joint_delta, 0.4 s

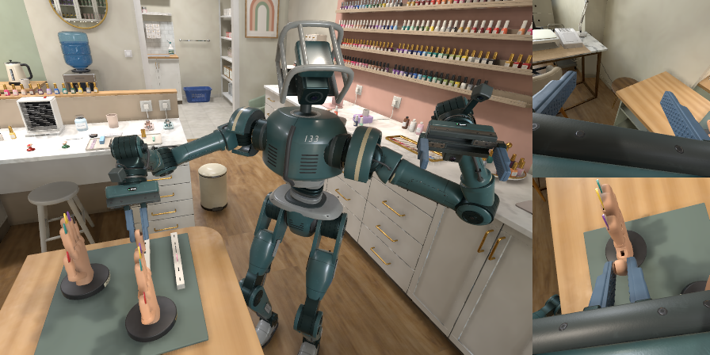R joints 71 36 -43 85 -105 86 -9, 601 -168 209, 39 44 -81, 74 -67 -1, 16. L joints 18 75 46 131 -110 88 30, 378 423 444, 97 11 -23, 10 -99 -2, 110. Torso joints 383. Base. Camera 957 333 652, -79 -40 -46, -47 88 3

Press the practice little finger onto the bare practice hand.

R513455480447478480491484 L500501500501501500501500 B500500500
